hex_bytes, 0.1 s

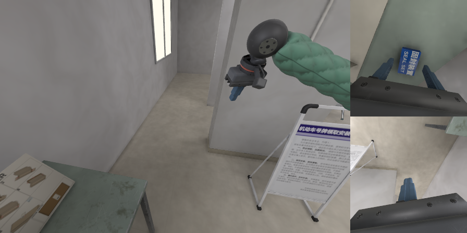R 230 210 461, -4 94 34, -99 1 -16, 0. L -937 750 270, 1 100 0, -95 0 -31, 77. Base. Camera 1650, 0 55 84, 100 0 0

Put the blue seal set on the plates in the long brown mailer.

8067FD7FC800800800FFF8027FA8578008008004E6800800800
